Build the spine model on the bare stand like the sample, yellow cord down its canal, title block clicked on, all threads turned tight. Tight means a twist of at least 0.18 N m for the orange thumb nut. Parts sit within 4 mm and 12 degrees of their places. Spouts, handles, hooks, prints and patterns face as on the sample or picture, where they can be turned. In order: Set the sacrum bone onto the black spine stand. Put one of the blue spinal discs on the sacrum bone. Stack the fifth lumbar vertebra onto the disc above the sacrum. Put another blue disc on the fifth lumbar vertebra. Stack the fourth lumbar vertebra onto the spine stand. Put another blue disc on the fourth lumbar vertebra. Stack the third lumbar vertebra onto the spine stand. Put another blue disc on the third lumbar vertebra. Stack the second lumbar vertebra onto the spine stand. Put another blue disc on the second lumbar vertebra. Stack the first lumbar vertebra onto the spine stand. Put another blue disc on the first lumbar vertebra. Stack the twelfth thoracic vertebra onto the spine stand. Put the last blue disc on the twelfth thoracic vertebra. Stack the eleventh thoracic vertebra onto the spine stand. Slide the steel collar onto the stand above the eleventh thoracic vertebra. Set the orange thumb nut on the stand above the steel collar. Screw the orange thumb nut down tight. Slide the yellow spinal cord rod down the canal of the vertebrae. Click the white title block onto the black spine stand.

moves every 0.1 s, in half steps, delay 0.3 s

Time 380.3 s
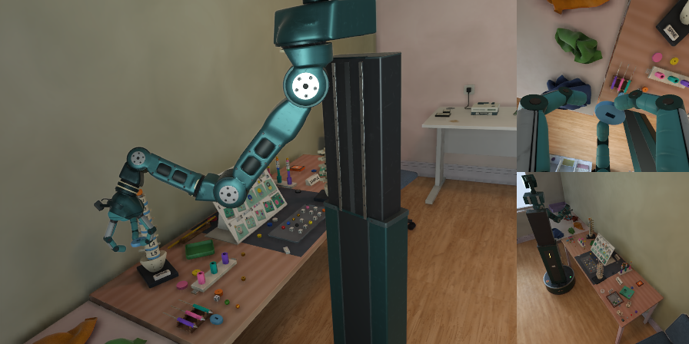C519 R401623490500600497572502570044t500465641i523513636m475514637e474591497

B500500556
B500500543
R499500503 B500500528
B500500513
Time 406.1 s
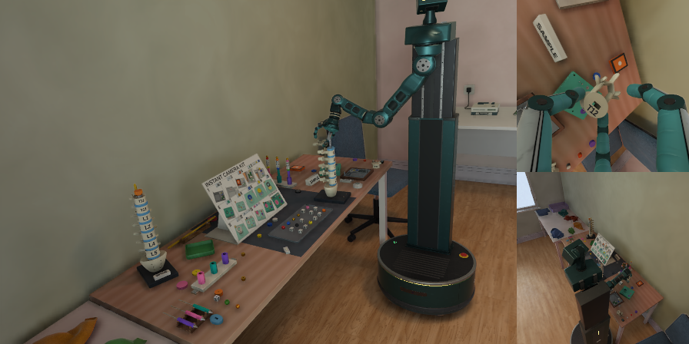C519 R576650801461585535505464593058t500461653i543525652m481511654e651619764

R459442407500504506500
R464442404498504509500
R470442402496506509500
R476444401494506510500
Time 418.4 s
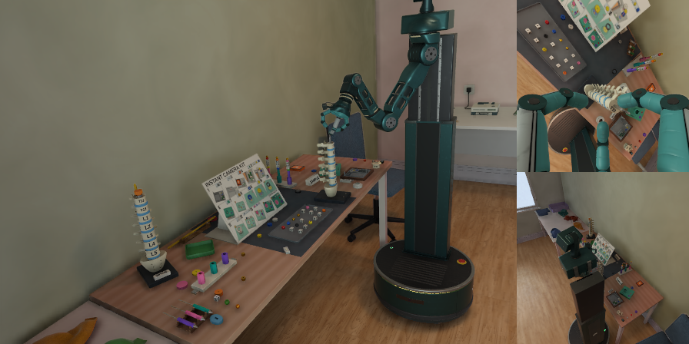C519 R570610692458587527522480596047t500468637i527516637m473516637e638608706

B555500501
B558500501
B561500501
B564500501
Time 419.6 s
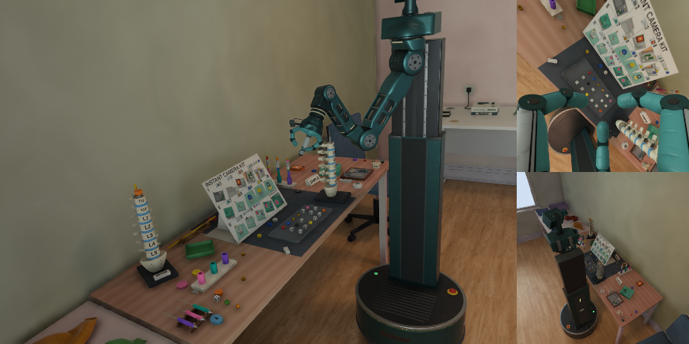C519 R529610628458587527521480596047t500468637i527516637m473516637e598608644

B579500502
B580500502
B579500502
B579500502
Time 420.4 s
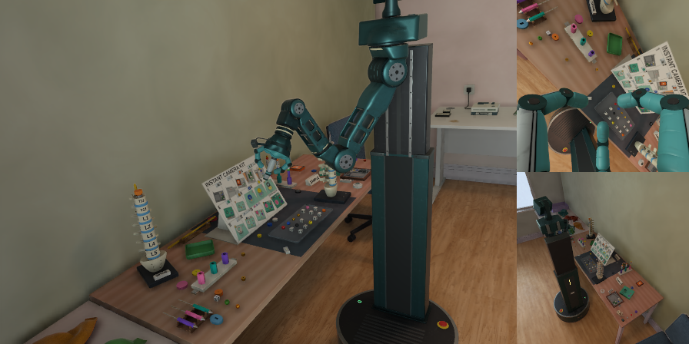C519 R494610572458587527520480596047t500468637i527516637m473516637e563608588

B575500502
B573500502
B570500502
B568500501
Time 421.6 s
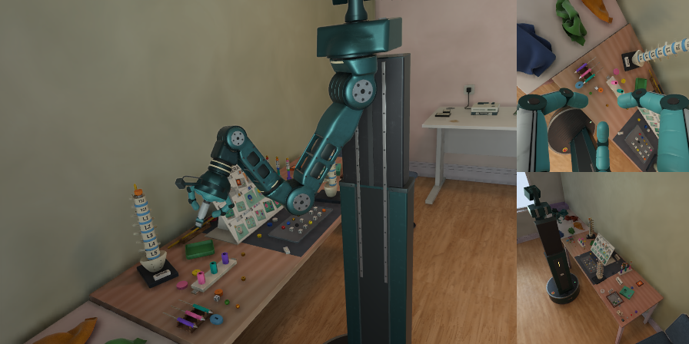C519 R449610498457587526519480596047t500468637i527516637m473516637e517608514

B538500501
B535500501
B531500501
B526500500
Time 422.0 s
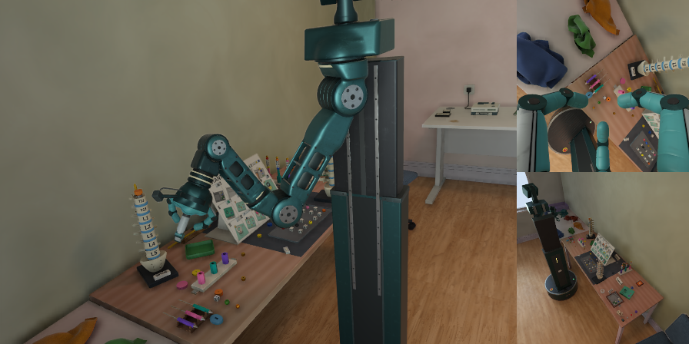C519 R439610481457587526519480596047t500468637i527516637m473516637e507608497

B521500500
B517500500
B512500500
B507500500
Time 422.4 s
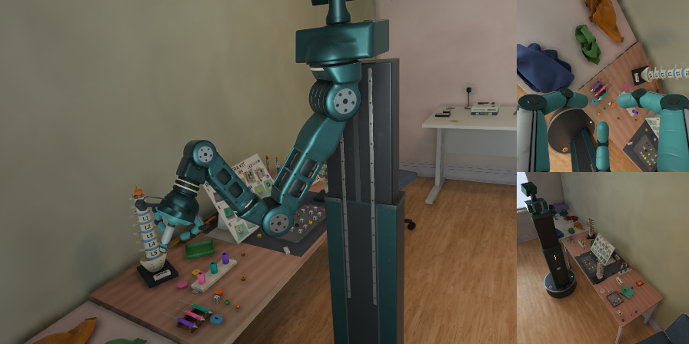C519 R433610470457587526519480596047t500468637i527516637m473516637e500608486

hold
hold
hold
R508536517495510495500
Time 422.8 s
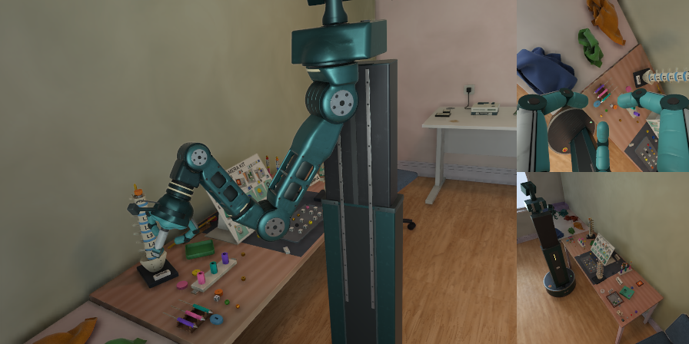C519 R431610467457587526518480596047t500468637i527516637m473516637e497608481

R513574532488522492500
R520596543485528489500
R523598546483530489500
R523602548483530489500
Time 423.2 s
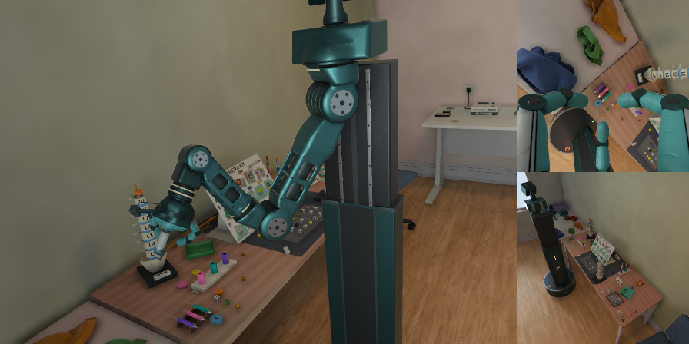C519 R431612468459587526520481596047t500468637i527516637m473516637e499609482

R523604548483530489500
R523602546485530489500
R523602546485530489500
R523602546483530489500
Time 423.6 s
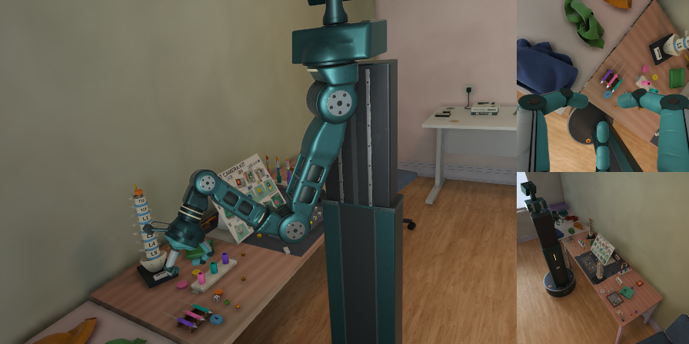C519 R437635478473594522542491590047t500468637i527516637m473516637e511617490

R523602546483530489500
R523600546484528491500
R523600546486528491500
R523602548485530489500
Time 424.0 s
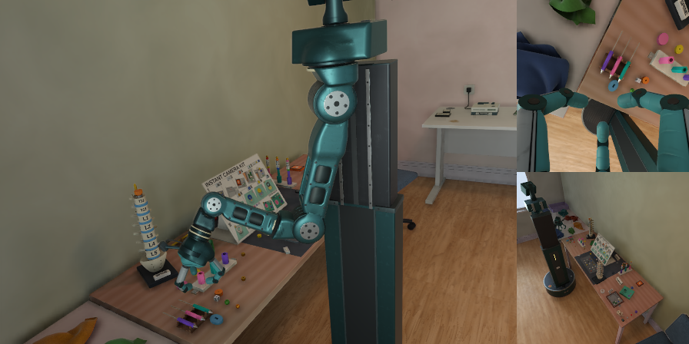C519 R442657488485598516560496580047t500468637i527516637m473516637e522621495

R521600547485530489500
R520592543486528491500
R518576535488522494500
R513544522493514497500
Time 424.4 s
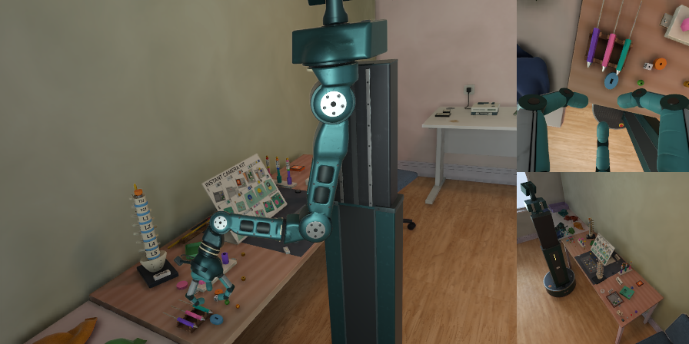C519 R447678498495600507576499566047t500468637i527516637m473516637e528622498

hold
R500500500
hold
R498502498
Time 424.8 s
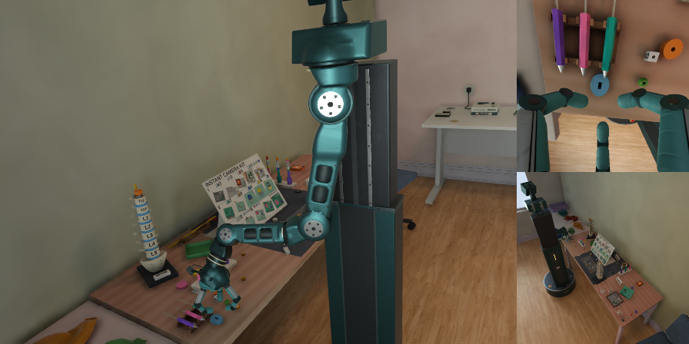C519 R450691503500600499584501555047t500468637i527516637m473516637e528622500

R495512497
R491524496500498500500
R493534495
R495536497
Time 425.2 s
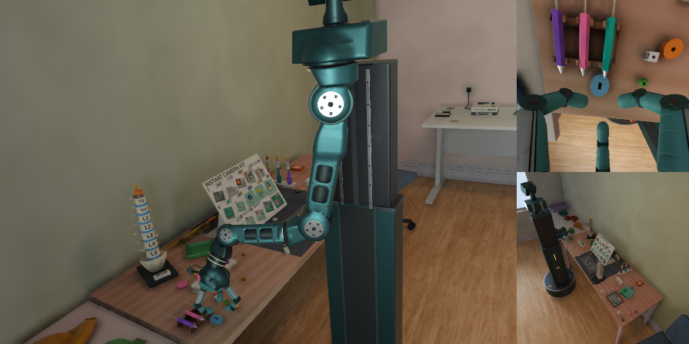C519 R450692503499600500584501555047t500468637i527516637m473516637e528622500

R498534498500500500500
R498530500
R500526500
R500518500
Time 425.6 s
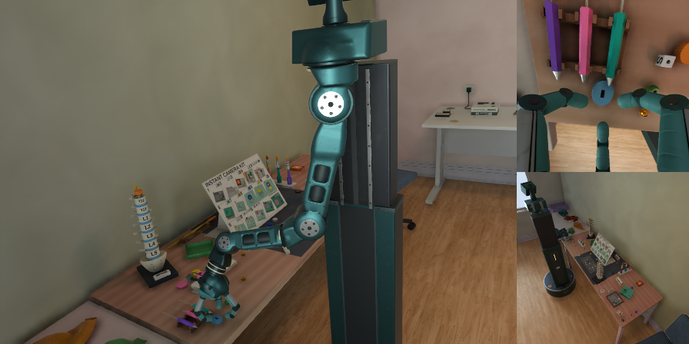C519 R448698503500600500583500555047t500468637i527516637m473516637e526622500

R500510500
hold
hold
hold
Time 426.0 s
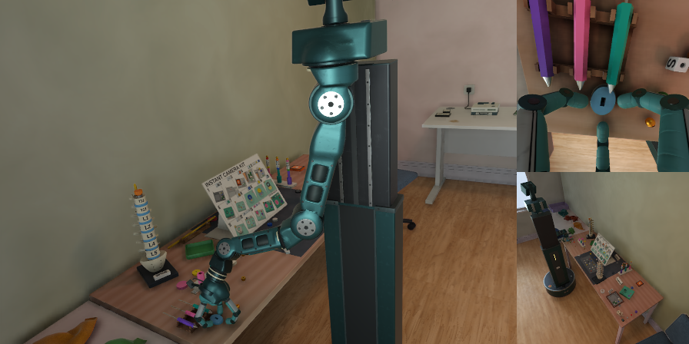C519 R448703503500600500583500555047t500468637i527516637m473516637e523621500

hold
hold
R500500498
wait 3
Rt500504500i495497500m505497500
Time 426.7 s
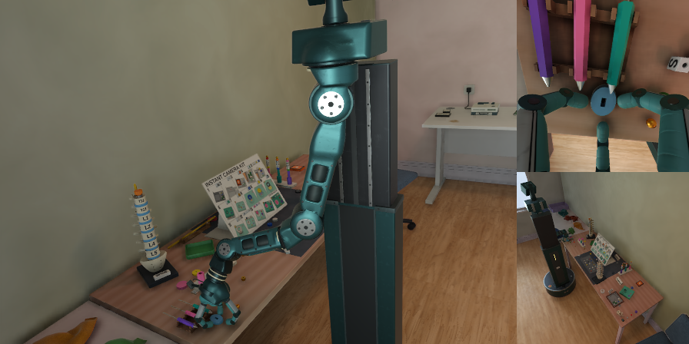C519 R448704502500600500583500555047t500468637i527516637m473516637e523621500

R500502500
hold
Rt500502500
Rt500503499i497498498m503498498
Rt500505497i494496496m505497496
Rt500507497i491495495m507496496
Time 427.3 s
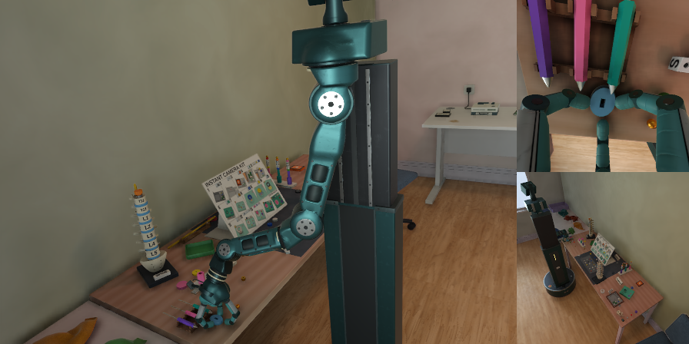C519 R448704502500600500583500555039t500471637i524514637m477513637e523621500

hold
Rt500506497
Rm501500500
hold
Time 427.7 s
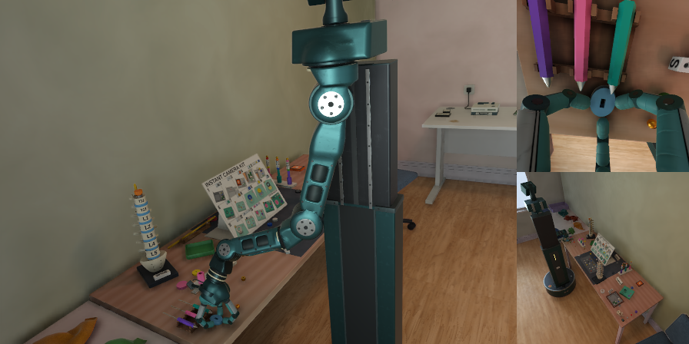C519 R448704502500600500583500555034t500472637i524514637m483510633e523621500

hold
R505498497
R513496493
R516494490
R516492488
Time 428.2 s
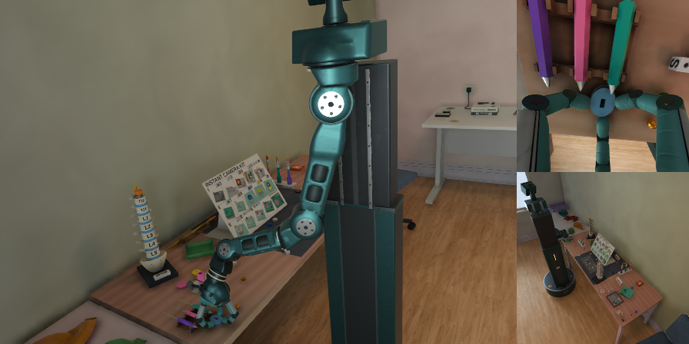C519 R448704502500600500583500555033t500472637i524514637m484509633e523621500

R516486488
R512478491
R509484496
hold
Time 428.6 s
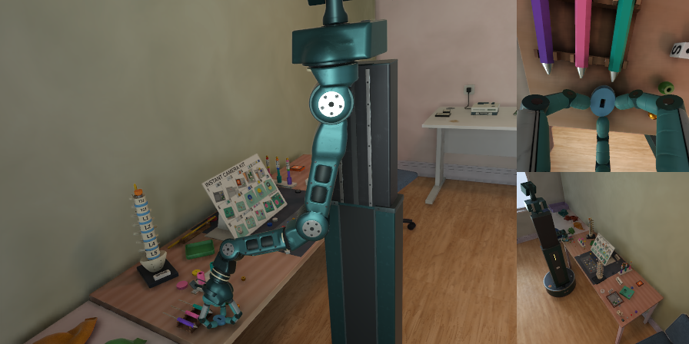C519 R451703500500600500583500555033t500472637i524514637m484509633e527622499

R500500500
hold
hold
hold
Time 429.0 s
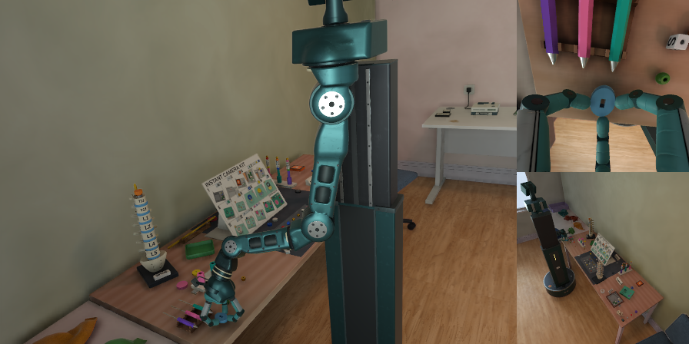C519 R453700499500600500583500555033t500472637i524514637m484509633e530623499

Rm503498501
Rm495503503
Rm495503503
Rm495503503
Rm495503503
Rm495503503
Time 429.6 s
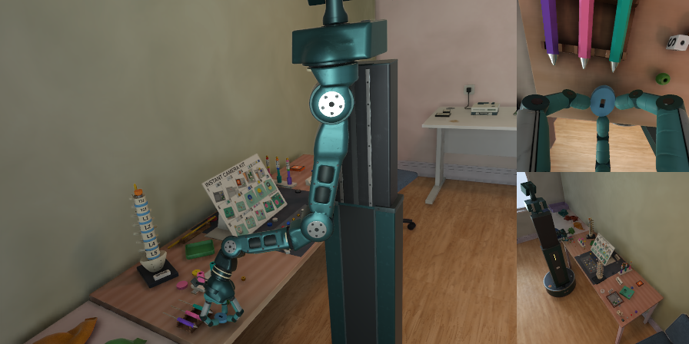C519 R453700499500600500583500555033t500472637i524514637m485509634e530623499

Rm495503503
Rm495503503
hold
hold
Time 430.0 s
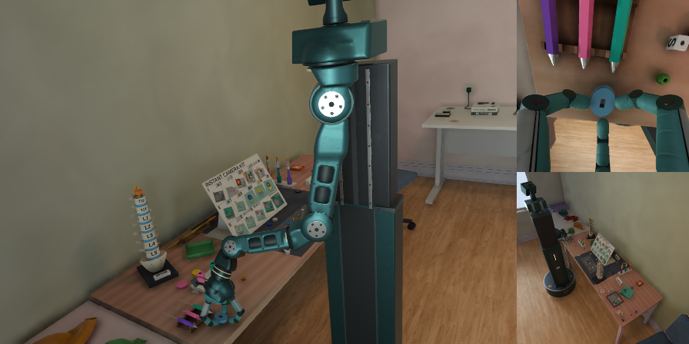C519 R453700499500600500583500555039t500472637i524514637m477513638e530623499

R500478500
R498454502
R491428516500504500500
R485414532500510498500
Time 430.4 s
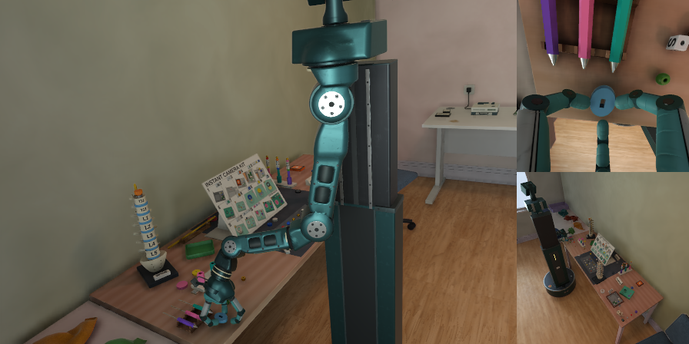C519 R453699499500600500583500555042t500472637i524514637m473516641e530623499

R476406547500514498500
R472406556500514500500
R472406558500516500500
R472404560500516500500
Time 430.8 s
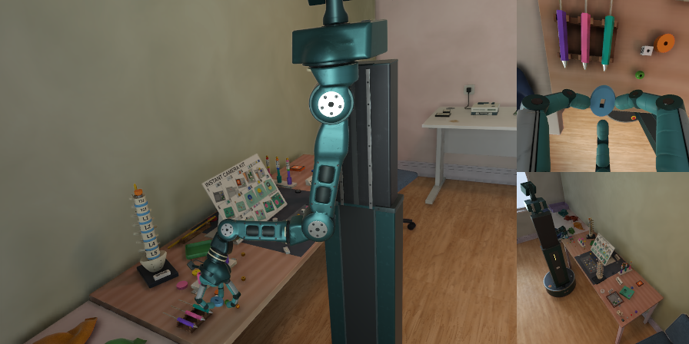C519 R451684504500600500586500552042t500472637i524514637m473516641e531623499

R472404560500516498500
R472406560502516498500
R471406560502516500500
R471406560500516500500
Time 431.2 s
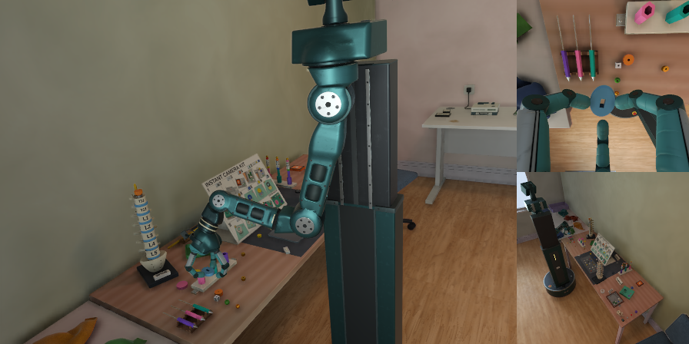C519 R445664516499600499591501542042t500472637i524514637m473516641e524621503

R471404560500516500500
R472406558500516500500
R472404558500516500500
R472408558500516498500
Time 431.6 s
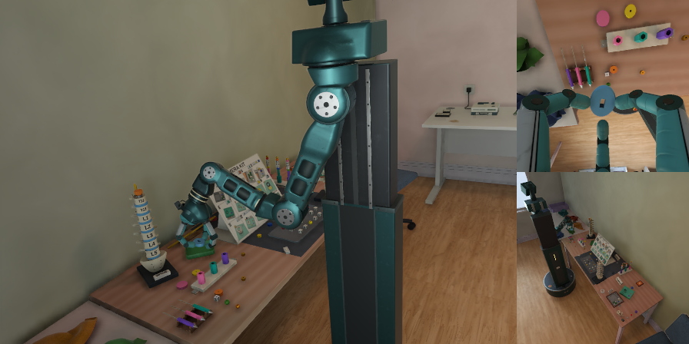C519 R439645528500600499595501531042t500472637i524514637m473516641e512617509

R475414553502516498500
R481428543502512500500
R490458527500508500500
R496484509500502500500
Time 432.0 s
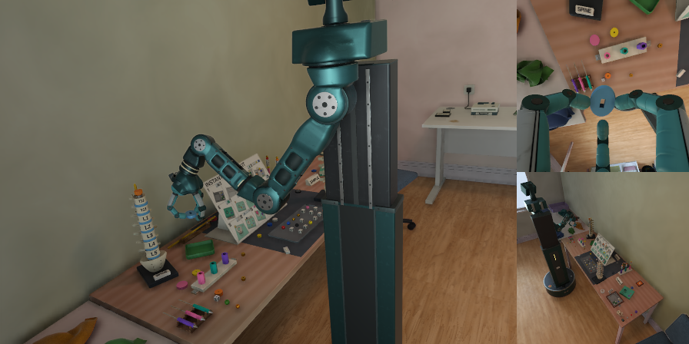C519 R433625540500600499598500520042t500472637i524514637m473516641e499608519

hold
hold
hold
hold
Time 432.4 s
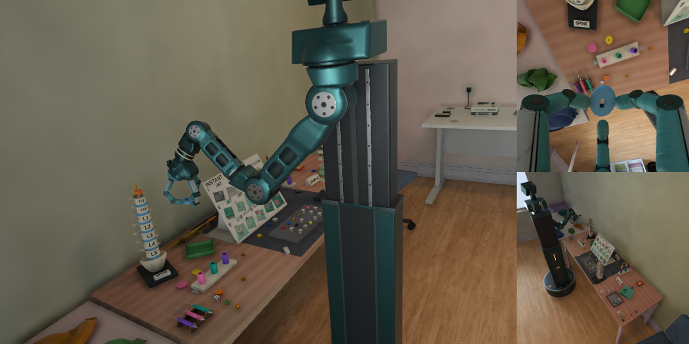C519 R431618545500600500599500515042t500472637i524514637m473516641e493602524

R500500502 B498500498
B492500492
R502500502 B482500481
B472501469
B462501459
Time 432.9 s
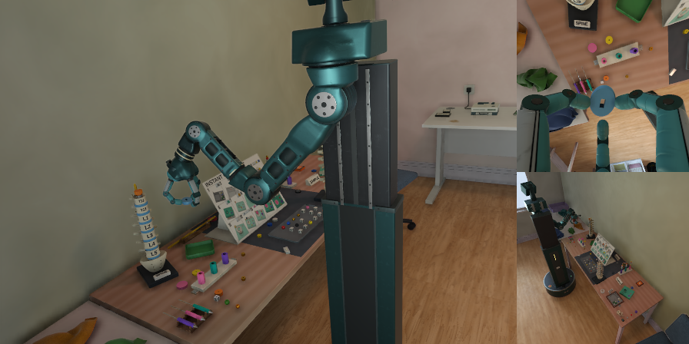C519 R431618545500600500599500515042t500472637i524514637m473516641e494602524

R505498511498502501500 B454502451
B446503443
B441504436
B435504432
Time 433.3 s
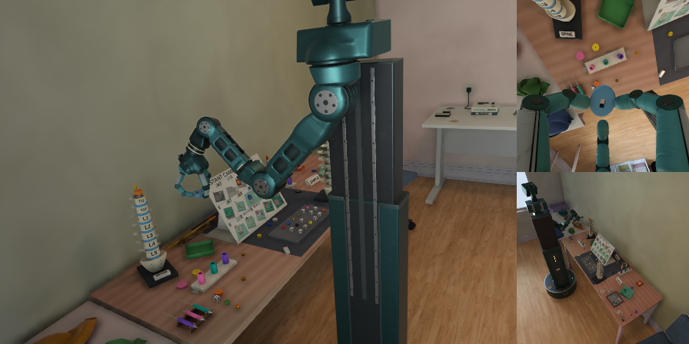C519 R440618563500600500600500508042t500472637i524514637m473516641e500602537

R504498500 B431504429
B428505425
B427505422
B428505424
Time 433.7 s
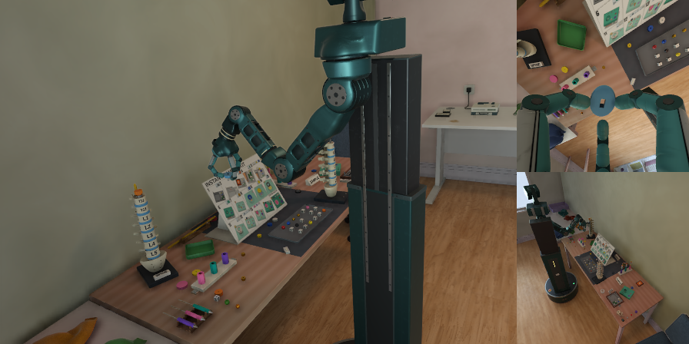C519 R465618603500600500599500489042t500472637i524514637m473516641e520602566

R502500499501500502500 B430505427
B433505429
B437505434
R498498496 B443504441
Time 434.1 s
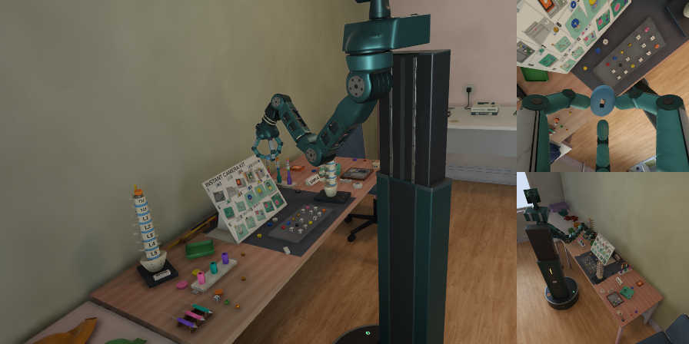C519 R506618644500600499594500467042t500472637i524514637m473516641e551602596

B450503449
B458502457
R495500494 B466502465
B475502475
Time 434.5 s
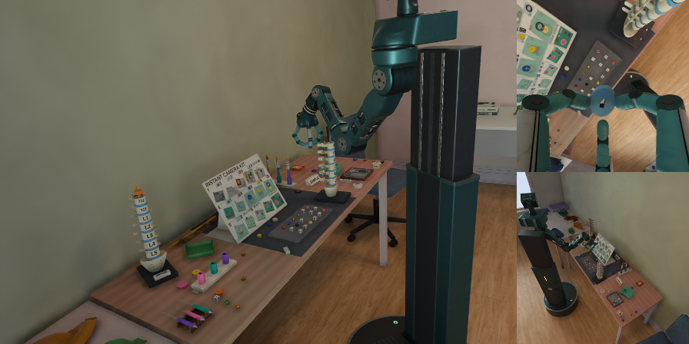C519 R549618673499600500586501449042t500472637i524514637m473516641e583602616

R493500496 B485501486
hold
R492500497
hold
